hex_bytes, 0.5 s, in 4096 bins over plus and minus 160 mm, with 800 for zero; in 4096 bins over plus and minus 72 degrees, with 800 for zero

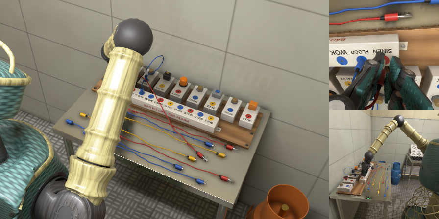R -127 1232 1340, 24 94 23, -69 0 73, 12. Base. Camera 2198, 3 72 69, 100 -4 0

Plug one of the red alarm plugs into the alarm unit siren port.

8288088468157307E9FFF800800800
